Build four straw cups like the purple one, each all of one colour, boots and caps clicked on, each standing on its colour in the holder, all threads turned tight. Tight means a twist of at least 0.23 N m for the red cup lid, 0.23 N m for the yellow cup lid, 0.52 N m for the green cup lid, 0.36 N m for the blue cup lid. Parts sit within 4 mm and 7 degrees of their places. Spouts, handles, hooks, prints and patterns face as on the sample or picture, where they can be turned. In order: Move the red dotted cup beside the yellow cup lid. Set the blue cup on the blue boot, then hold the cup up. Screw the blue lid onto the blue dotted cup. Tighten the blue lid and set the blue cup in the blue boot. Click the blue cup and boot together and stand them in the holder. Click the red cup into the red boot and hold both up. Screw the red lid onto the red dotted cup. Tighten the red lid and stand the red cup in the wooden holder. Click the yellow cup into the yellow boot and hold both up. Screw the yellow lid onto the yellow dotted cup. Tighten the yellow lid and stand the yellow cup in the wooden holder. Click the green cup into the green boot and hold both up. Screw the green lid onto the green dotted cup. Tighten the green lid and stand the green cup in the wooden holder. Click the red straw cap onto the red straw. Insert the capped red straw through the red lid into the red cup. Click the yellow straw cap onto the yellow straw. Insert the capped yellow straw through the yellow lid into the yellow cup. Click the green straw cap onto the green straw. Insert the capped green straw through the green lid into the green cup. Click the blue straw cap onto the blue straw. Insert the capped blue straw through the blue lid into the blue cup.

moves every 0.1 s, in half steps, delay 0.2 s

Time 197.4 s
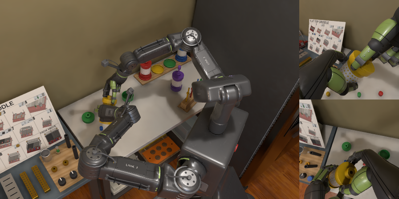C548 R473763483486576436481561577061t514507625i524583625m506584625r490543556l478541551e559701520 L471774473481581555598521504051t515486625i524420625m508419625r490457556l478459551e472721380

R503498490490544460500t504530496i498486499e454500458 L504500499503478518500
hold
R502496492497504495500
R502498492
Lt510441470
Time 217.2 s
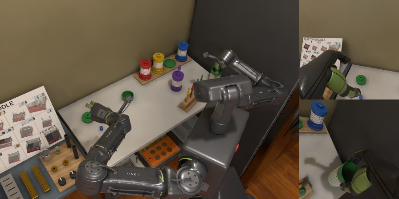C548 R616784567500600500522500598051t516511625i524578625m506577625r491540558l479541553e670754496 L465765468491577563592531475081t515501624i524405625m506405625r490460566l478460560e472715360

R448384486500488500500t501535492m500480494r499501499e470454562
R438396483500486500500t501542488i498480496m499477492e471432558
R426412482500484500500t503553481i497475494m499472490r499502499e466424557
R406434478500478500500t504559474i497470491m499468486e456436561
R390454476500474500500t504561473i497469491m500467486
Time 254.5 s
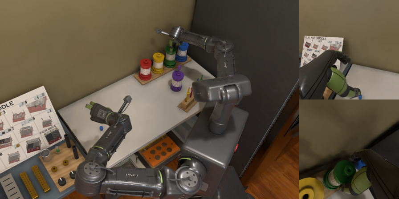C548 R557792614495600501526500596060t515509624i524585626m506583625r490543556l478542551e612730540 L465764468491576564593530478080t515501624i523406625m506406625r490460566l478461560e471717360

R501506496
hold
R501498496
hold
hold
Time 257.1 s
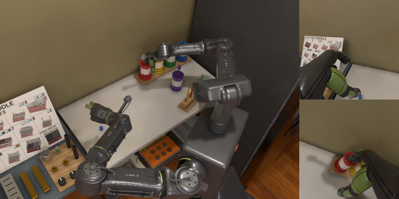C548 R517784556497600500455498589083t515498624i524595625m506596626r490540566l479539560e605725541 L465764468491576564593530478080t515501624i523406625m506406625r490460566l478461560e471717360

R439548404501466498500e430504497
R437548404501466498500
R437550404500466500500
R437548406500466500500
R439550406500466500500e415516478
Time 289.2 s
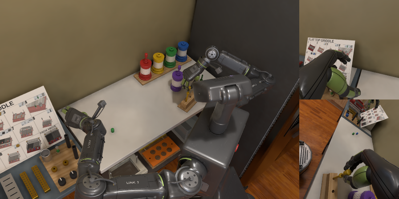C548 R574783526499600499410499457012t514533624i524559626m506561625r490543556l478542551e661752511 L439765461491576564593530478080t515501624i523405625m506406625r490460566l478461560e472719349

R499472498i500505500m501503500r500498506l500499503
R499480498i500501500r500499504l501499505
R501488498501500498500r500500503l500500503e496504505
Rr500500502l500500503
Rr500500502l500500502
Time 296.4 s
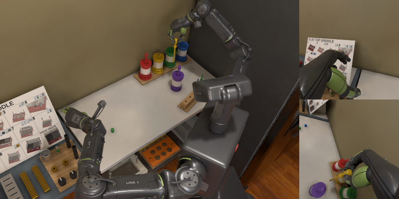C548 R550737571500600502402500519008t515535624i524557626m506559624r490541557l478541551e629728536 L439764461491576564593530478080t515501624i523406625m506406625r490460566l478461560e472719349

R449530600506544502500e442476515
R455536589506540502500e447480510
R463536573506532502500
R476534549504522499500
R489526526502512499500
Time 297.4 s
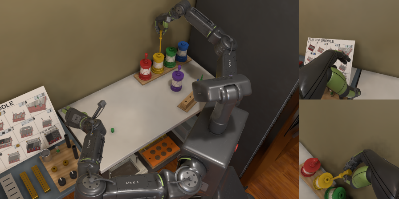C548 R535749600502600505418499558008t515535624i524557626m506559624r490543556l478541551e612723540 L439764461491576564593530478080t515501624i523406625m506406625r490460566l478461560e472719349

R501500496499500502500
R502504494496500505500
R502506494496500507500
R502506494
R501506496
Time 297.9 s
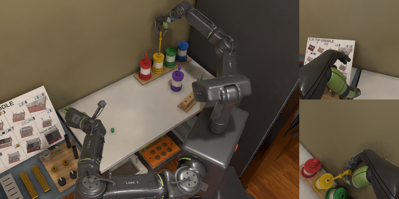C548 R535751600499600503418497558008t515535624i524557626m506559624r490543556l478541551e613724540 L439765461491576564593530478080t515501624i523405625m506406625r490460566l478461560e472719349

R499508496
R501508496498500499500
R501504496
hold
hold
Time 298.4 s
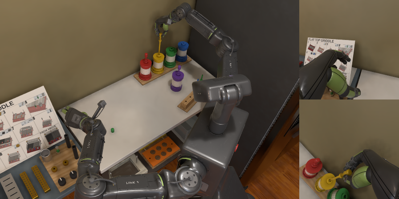C548 R535753599498600502418498558008t515535624i524557626m506559624r490543556l478541551e613725540 L439765461491576564593530478080t515501624i523405625m506406625r490460566l478461560e472719349

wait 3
R503496497
hold
hold
R501496496
hold
R501502496
R501516496
R501534496
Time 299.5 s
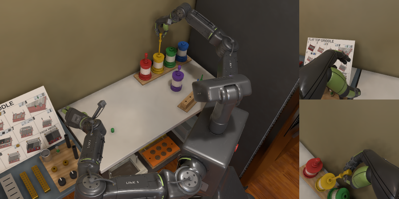C548 R535753599498600502418497558008t515535624i524557626m506559624r490543556l478541551e614725540 L439764461491576564593530478080t515501624i523406625m506406625r490460566l478461560e472719349

R501554496i498491496m500495498l500501500
R501570496
R501574496
R499566496
R501552498
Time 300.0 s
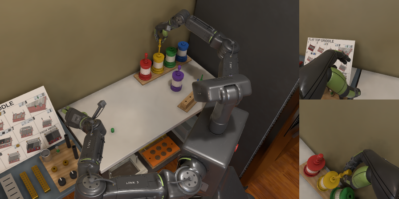C548 R535767599498600502418498558008t515534624i524556625m506559624r490543556l478542551e616730540 L439765461491576564593530478080t515501624i523406625m506406625r490460566l478461560e472719349

R501534496
R501518496
R501506496
hold
hold
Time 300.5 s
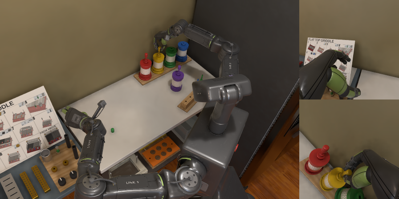C548 R535778599498600502418498558008t515534624i524556625m506559624r490543556l478542551e617732540 L439764461491576564593530478080t515501624i523406625m506406625r490460566l478461560e472719349

R501496498502498501500t502512497i498493498m500496499
Rt501505498i499497499m500498499
Rt500499500i500501500m500501500
R501498496500502500500t500497500i500502500m500503500
Ri500503500m500503500
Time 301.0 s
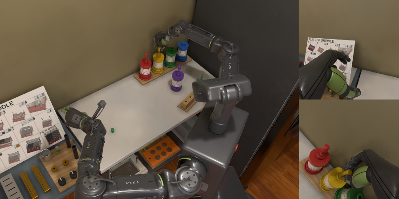C548 R535778599498600502418497557009t515534624i524557626m506560625r490543556l478542551e617732540 L439764461491576564593530478080t515501624i523405625m506406625r490460566l478461560e472719349

Rt500498500
Rt500499500
Ri500503500m500499500r500499502l500500502
Rt500495500i500508500m500505500r500498506l501498505
R501496496500498500500t500488500i500514500m500512500r500498504l501496505
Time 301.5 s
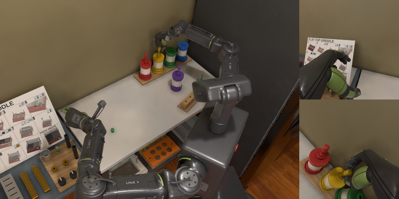C548 R535778599498600502418497558015t515531624i524560626m506563625r490543556l478542551e617732540 L439765461491576564593530478080t515501624i523405625m506406625r490460566l478461560e472719349

Rr500497504l501498505
R499496498r500498504l500500503
R499494498l500500503
R500482494500502500500
R499468489r500501502
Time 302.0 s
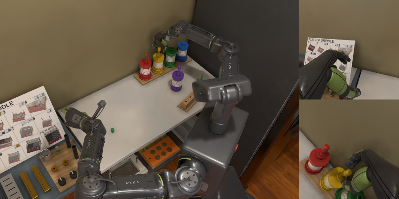C548 R535778599498600502418497557040t514520624i524574626m506574625r490539564l478540558e617732540 L439764461491576564593530478080t515501624i523405625m506406625r490460566l478461560e472719349

R488454470500498500500e498486499
R475448447500494500500e501482498
R462456421500494500500
R453472402500492500500
R447494392501490498500
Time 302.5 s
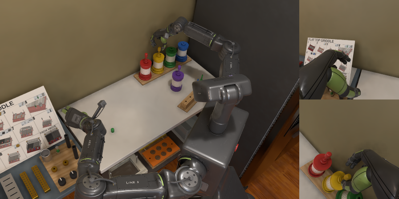C548 R531769591498600502417497556040t514519624i524575626m506575625r490540566l478539559e618729539 L439765461491576564593530478080t515501624i523405625m506406625r490460566l478461560e472719349

R446512394499490498500
R448530394498492499500
R450542397498492499500e472496505
R450548397500492500500
R448546396500492500500
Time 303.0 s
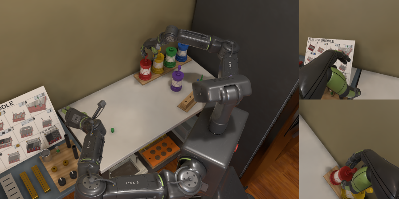C548 R516773561499600501412498548040t514519624i524575626m506575625r490540566l478539559e614729540 L439764461491576564593530478080t515501624i523405625m506406625r490460566l478461560e472719349

R448550394498490499500
R448548396498490499500
R450548397500492500500e429504501
R450546397500492500500e424502498
R450546397499492502500e417506492
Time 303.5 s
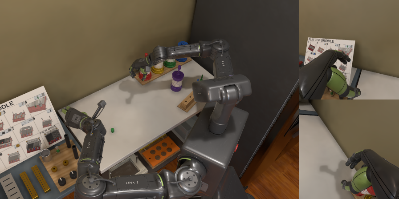C548 R503785536500600501409499541041t514519624i524575626m506575625r490540566l478539559e599730541 L439765461491576564593530478080t515501624i523406625m506406625r490460566l478461560e472718349

R450548397500492500500e412518488
R452546397500490500500e411524484
R448546396498490499500e407524476
R449552399498492499500e404530465
R451550399500492500500e409534460
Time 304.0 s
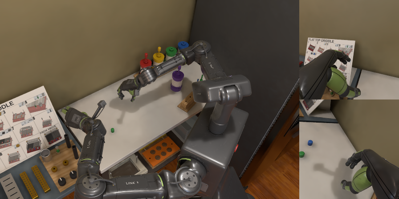C548 R489798509500600501406499534041t514519624i524575626m506575625r490540566l478539559e575734537 L439764461491576564593530478080t515501624i523405625m506406625r490460566l478461560e472718349

R454542404499492502500e417530456
R459540410499492502500
R471532434500494500500
R481518457
R491506481
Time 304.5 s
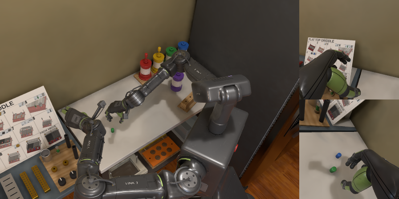C548 R476811483500600500404500527041t514519624i524575626m506575625r490540566l478539559e554742526 L439765460491576564593530478080t515501624i523406625m506406625r490460566l478461560e472719349

hold
hold
hold
R502498501
hold
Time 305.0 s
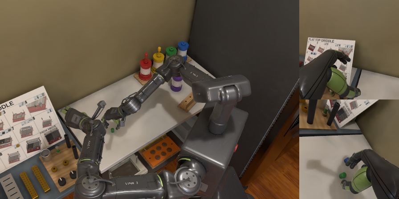C548 R474813480500600500403500526041t514519624i524575626m506575625r490540566l478539559e552743524 L439764460491576564593530478080t515501624i523405625m506406625r490460566l478461560e472719349

R501500502
R503500505
hold
hold
hold
R502504501t501505500i500494500m501496500
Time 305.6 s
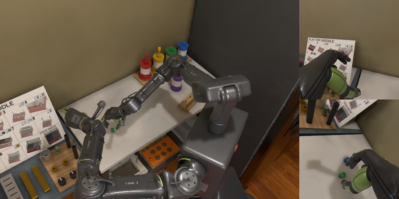C548 R474813480500600500403500526041t514519624i524575626m506575625r490540566l478539559e553743525 L439765460491576564593530478080t515501624i523406625m506406625r490460566l478461560e472719349

R504512501
R504522499i500494500m500496500
R504530499t500504500i500494500m500496500
R502528499i500494500m500496500
R502518501t500504500i500494500m500496501e495508495
R502508501t500504500i500494500m500496501e497500497
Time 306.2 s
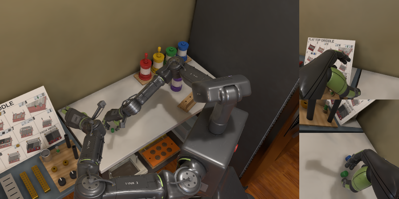C548 R474820481500600500403500526026t515525624i524565626m506568625r490540566l478539559e553747524 L439765460491576564593530478080t515501624i523405625m506406625r490460566l478461560e472719349

Rt500504500i500494500m500495500
R502498499t500504500i500494500m500494500
Rt500504500i500494500m500494500
Rt500504500i500494500m500495500
Rt500499500i500499500m500494500
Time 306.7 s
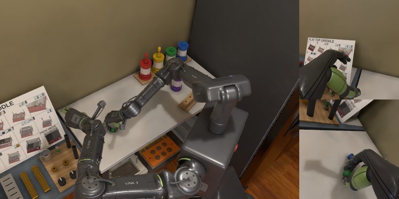C548 R474821481500600500403500526015t515530624i524557626m506562626r490540566l478539559e552747524 L439765460491576564593530478080t515501624i523405625m506406625r490460566l478461560e472718349

R508492502t500499500i499499499m500494500
R514482508t500504499i499495499m500499499
R532468519500502500500t501511497i499493498m500499498r500500499l500500499
R557458534500504500500t501515496i499492497m500498497r500500497l501500497
R578452547500506500500m499496498e573468549
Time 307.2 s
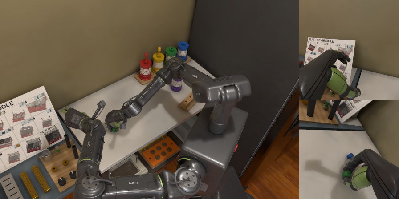C548 R476819482500600500403500526011t515529625i524554626m507557626r490540566l478539559e555745526 L439765460491576564593530478080t515501624i523406625m506406625r490460566l478461560e472718349

R594454557500508500500m499495498r500500497l501501497e590470550
R603456562500508500500t503513497i497492498m499494498r500500497l501501497e607468548
R605458562500508500500t504514496i497491497
R604458560501508498500t504515496r500500497l500500498
R602460559501510498500i497490496r500500497l500500498
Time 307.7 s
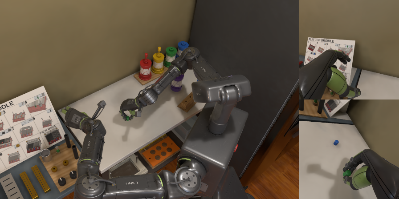C548 R499807496499600500405499532008t514532624i524554626m506557625r490540561l479540555e581737539 L439764460491576564593530478080t515501624i523406625m506406625r490460566l478461560e472718349

R603458562501510498500l500500498
R603458562501508498500r500501498l500501498
R606458560500508500500
R604458560500508500500
R602458559501508498500r499501499l500501499
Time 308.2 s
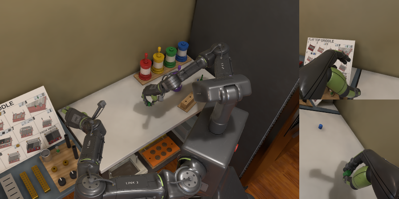C548 R527796512500600500408500540008t514532624i524554626m506557625r491540557l479540552e620735539 L439765461491576564593530478080t515501624i523406625m506406625r490460566l478461560e472719349

R602458559501508498500e634520429
R604456560501508498500
R604458560498508499500i498489496r500502499
R604458560501510498500
R602456559501510498500e568524421
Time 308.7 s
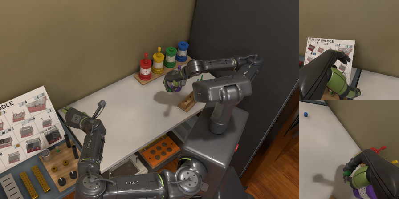C548 R557784530499600500412500548008t514532624i524554626m506557625r490542556l478542551e655740519 L439764461491576564593530478080t515501624i523406625m506406625r490460566l478461560e472719349

R602460559501508498500e553528428
R602466559500508500500
R600480557501508498500
R591498552501506498500e524514453
R574512541501506498500
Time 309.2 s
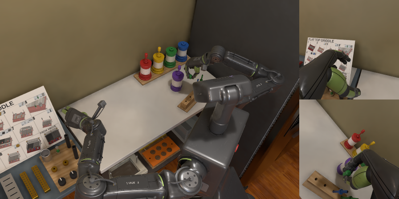C548 R584775547500600500416500555008t514532624i525554626m506557625r490543556l478542551e670745500 L439764461491576564593530478080t515501624i523405625m506406625r490460566l478461560e472719349

R547518525
R523514513
Rt504515495i496489495
hold
hold
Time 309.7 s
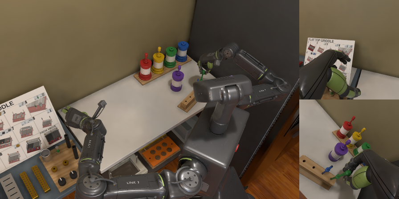C548 R596779554500600500418500557008t514532624i525554626m506557625r490543556l478542551e672747494 L439764461491576564593530478080t515501624i523405625m506406625r490460566l478461560e472719349

hold
hold
R499498496
hold
R499496496
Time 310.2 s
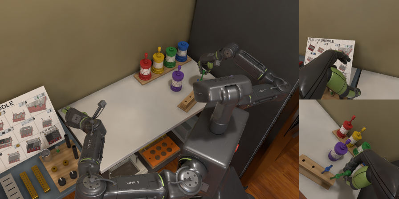C548 R595779553500600500418500557008t514532624i524554626m506556625r490543556l478542551e672747494 L439764461491576564593530478080t515501624i523405625m506406625r490460566l478461560e472719349

hold
hold
R500500494503500505500
R498504491506500510500
R498504493506500510500
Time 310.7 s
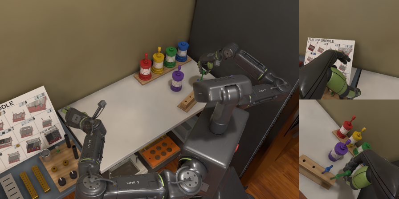C548 R595779553499600501418499557008t514532624i524554626m506556625r490543556l478542551e672748493 L439764461491576564593530478080t515501624i523405625m506406625r490460566l478461560e472719350

R499504496
R499510496501500502500
R499514498t505515496i497488495m500496498
R501512498
R501510498
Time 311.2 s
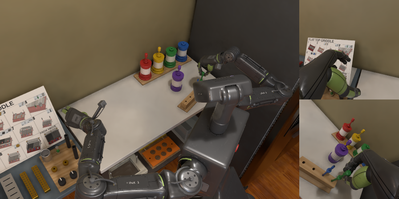C548 R595782552494600503418493557008t514532624i524554626m506556625r490543556l478542551e673750490 L439764461491576564593530478080t515501624i523405625m506406625r490460566l478461560e472719350

hold
R501500498
hold
hold
Rt503511497i498490497m500497499
R501496498500498500500t501504499i499497499m500499500
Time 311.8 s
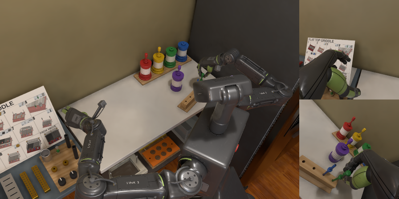C548 R595783553494600503418493557008t515532624i524554626m506556625r490543556l478542551e673750489 L439764461491576564593530478080t515501624i523406625m506406625r490460566l478461560e472719350

R501484498501500498500t500499500i500501500m500501500
R499472498499502496500t500497500i499503500m500503500e496494513
R499468498496502493500t500495500i500505500m500505500
R499470498494500492500t500492500i500514499m500510500r500498504l500499504
R501480498495500495500t500495500i500511499r500499504l500499503
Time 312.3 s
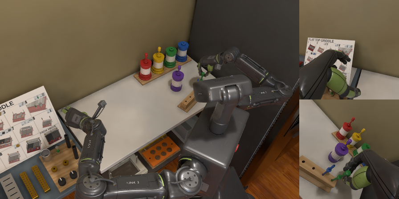C548 R595779553497600502418497558015t515529625i523557626m506559625r490543556l478542551e673749492 L439764461491576564593530478080t515501624i523405625m506406625r490460566l478461560e472719349

Rt500500499i500507499m500505500r500498507l501498506
Rt500503500i500501500l500499503
Ri500499500m501500500r500500504l500500503
Rr500500502l500500502
Rr500500502
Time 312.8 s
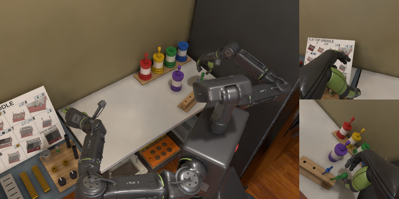C548 R595777553500600500418500558026t515526625i524567625m506567625r490541564l478540557e672747494 L439764461491576564593530478080t515501624i523406625m506406625r490460566l478461560e472719349

R501498498t500506500i500495500m500495500r500499502l501499502
R503498503501498498500
R505500505t500506500i500495500m500495500
R505500504500500500500t500505500i500495500m500495500
R502500501t500505500i500495500m500495500
Rt500505500i500495500m500495500
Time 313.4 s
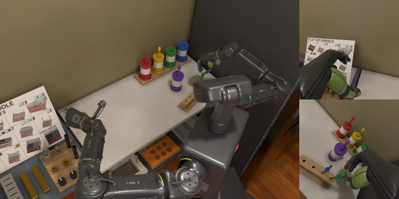C548 R596777554500600500418500557014t515533625i524562625m506562625r490540566l479539559e672747494 L439764461491576564593530478080t515501624i523405625m506406625r490460566l478461560e472719349

Rt500505500i500494500m500495500
Rt500505500i500494500m500495500
R501498498t500505500i500494500m500495500
R501502498500498500500t500507498i499496499m500497499
R501510498t503525489i497488495m499489494r500500498l500501499
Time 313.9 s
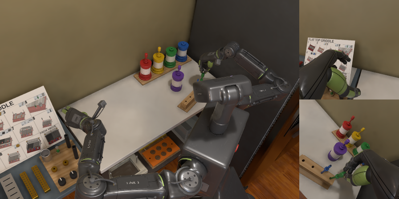C548 R596778554500600500418500557000t515541625i524553626m506553625r490540566l479539559e672747494 L439764461491576564593530478080t515501624i523405625m506406625r490460566l478461560e472719349

R501516498t506543473i494478488m498480487r500500497l500500497
R501522496502502501500t505536479i495482491m498483490l501500497
R501530496t504530483i495484492m498486492r500500497l501501497
R503536497m499486492r500500497l501501498e500512494
R502540499t504528484i494484492l500500498
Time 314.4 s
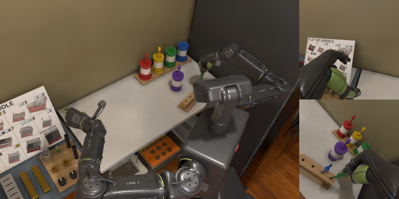C548 R596780554499600502418498557000t515550622i525550625m506550623r490540563l479539556e673747493 L439764460491576564593530478080t515501624i523406625m506406625r490460566l478461560e472719350

R500540500t504527485i494488494r500501498l500500498
Rt503524486i494488494
R499524504495500496500t504523486i495485493l500501499
R499504504t505522485i496484491m499485491r499501499
R499486504t504523485
